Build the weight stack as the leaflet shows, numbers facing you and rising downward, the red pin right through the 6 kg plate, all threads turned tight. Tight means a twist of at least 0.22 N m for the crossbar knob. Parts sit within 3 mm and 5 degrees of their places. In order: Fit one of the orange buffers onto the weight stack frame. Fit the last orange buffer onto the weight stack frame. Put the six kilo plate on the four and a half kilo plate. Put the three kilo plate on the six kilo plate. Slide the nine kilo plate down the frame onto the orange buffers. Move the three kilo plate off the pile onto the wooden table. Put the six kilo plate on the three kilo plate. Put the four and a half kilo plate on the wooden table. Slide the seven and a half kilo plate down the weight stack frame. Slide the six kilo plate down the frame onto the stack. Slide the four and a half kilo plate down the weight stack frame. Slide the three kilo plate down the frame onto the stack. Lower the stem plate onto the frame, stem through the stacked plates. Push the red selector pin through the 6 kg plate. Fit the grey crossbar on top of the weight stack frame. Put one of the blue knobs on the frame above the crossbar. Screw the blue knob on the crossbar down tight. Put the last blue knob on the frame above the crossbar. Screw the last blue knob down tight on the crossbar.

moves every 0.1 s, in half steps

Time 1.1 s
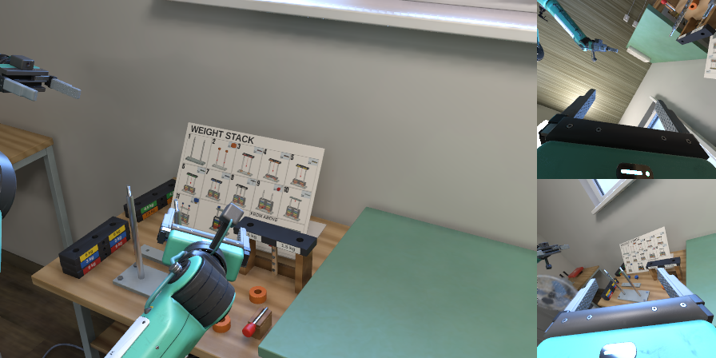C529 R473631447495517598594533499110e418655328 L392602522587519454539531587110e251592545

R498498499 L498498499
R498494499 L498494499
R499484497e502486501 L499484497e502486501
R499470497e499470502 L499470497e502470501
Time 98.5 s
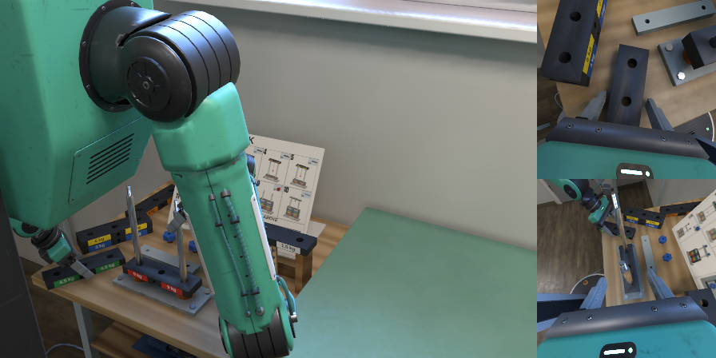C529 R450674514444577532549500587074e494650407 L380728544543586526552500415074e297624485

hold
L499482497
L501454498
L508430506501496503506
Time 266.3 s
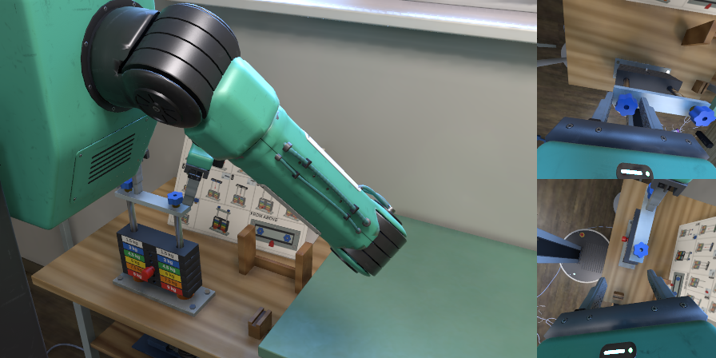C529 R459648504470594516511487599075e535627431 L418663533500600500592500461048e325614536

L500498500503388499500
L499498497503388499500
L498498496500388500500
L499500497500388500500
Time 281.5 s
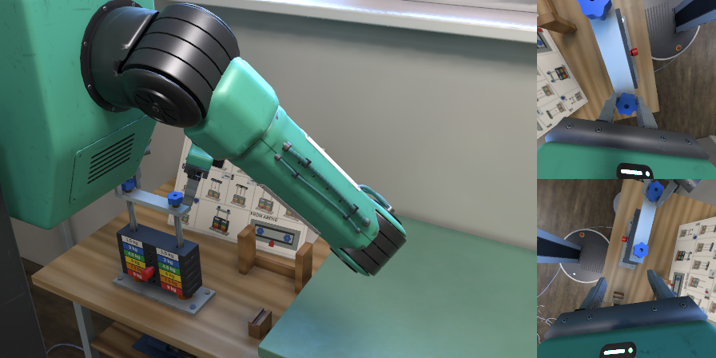C529 R459648504470594516511487599075e535627431 L417664533501600500418500442035e327597550

L501496498499606502500
L501496498499606502500
L501496498499604502500
L501496498501606503500
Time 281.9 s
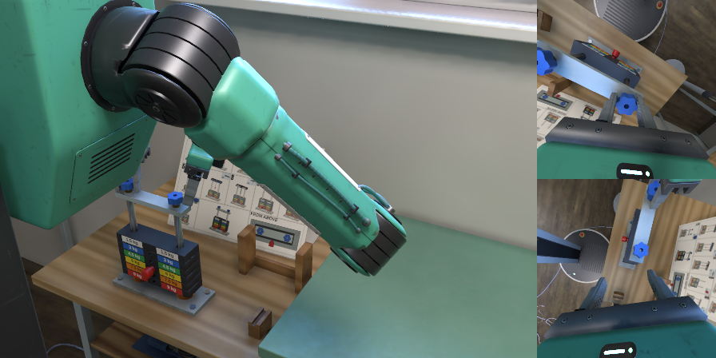C529 R459648504470594516511487599075e535627431 L417664533500600499403500526035e328591554

L501496498502606501500
L501496498500608500500
L499496497499602502500
L499496497501564503500
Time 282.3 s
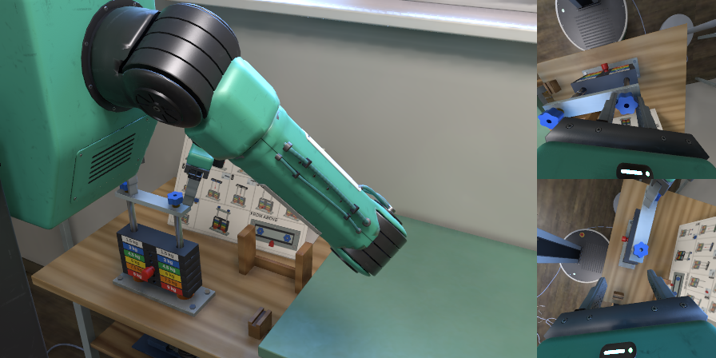C529 R459648504470594516511487599075e535627431 L418664533500600500444500583035e331586557

hold
L497496498500508500500
hold
hold
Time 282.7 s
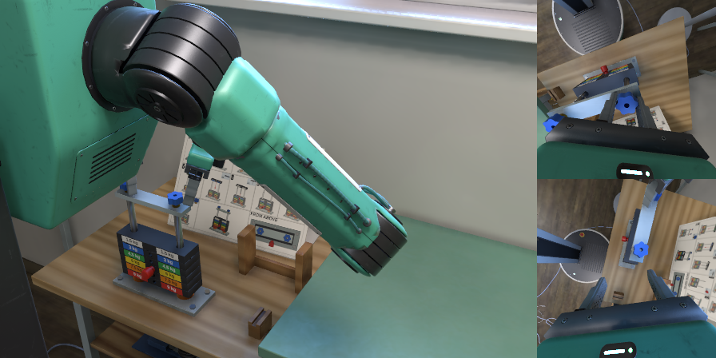C529 R459648504470594516511487599075e535627431 L418664533500600500448500586035e331586557

L497496498500504500522
hold
hold
L499498497
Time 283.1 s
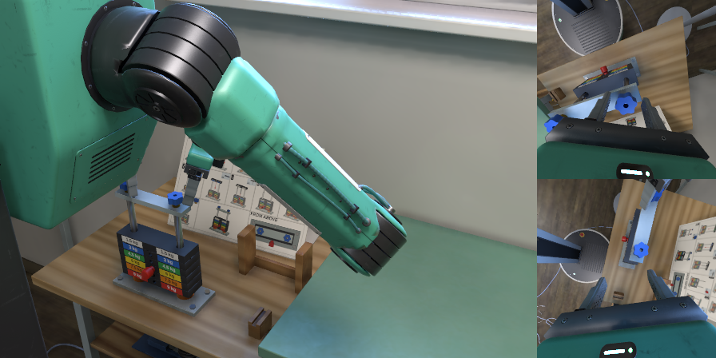C529 R459648504470594516511487599075e535627431 L417664533500600500449500586057e331585557

L501494498
L501472498
L498446499500498500519
L490434500496488495500e474464502
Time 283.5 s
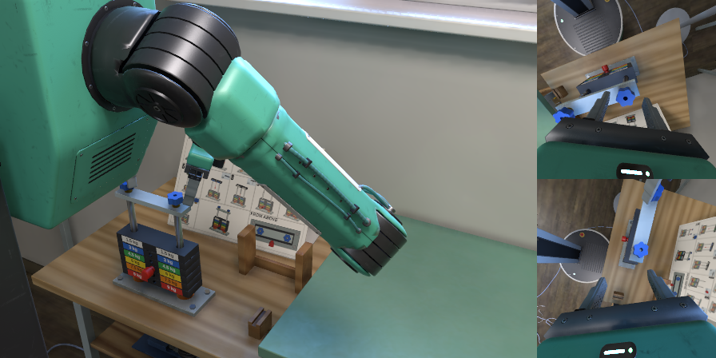C529 R459648504470594516511487599075e535627431 L417656533500600499448501586071e330583558

L481436499492480490500
L473452501490474486500
L470468501489472485500
L469482503487470484500
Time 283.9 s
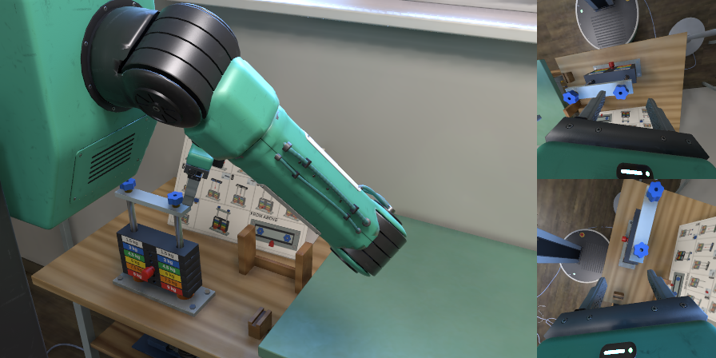C529 R459648504470594516511487599075e535627431 L411647534512599493433513573076e317576554

L472490502487470484500
L472498502486470485500
L472504502485470487500
L473510504485474487500
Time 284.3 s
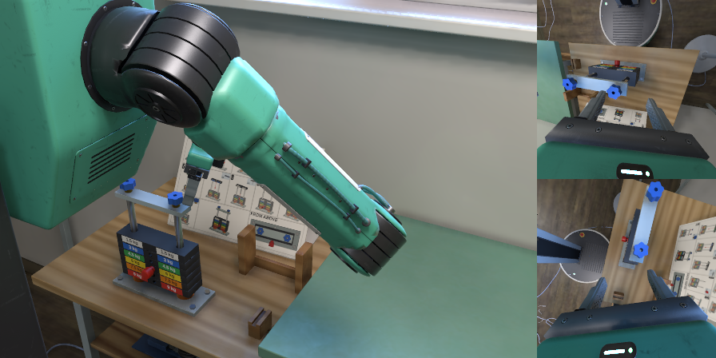C529 R459648504470594516511487599075e535627431 L405647535525596486421528554076e303572545

L477510501486478488500
L487506501492486494500
hold
L502498497
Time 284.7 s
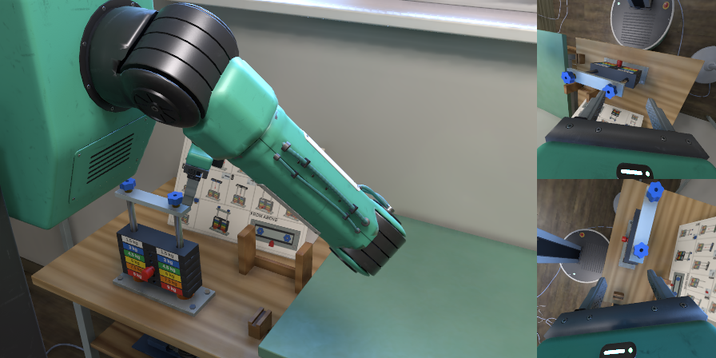C529 R459648504470594516511487599075e535627431 L403649536530594483418534546076e297571541

hold
hold
hold
hold
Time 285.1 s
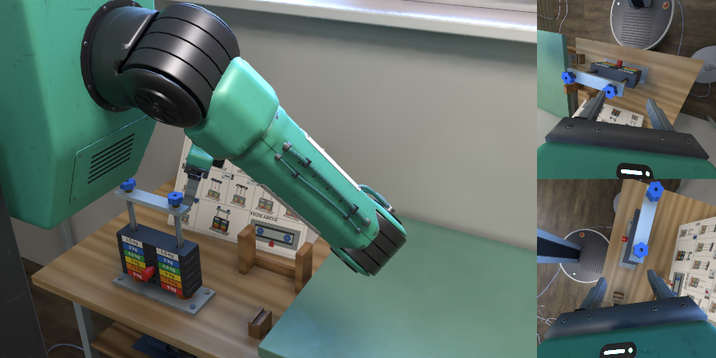C529 R459648504470594516511487599075e535627431 L403648536530594483418534546076e297571541

hold
hold
hold
hold
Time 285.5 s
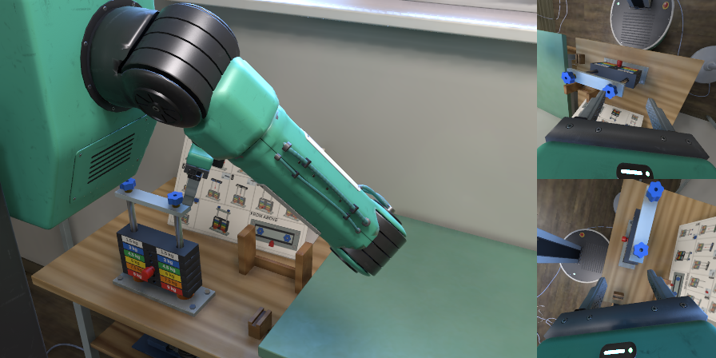C529 R459648504470594516511487599075e535627431 L403648536529594483418534546076e297571541

done
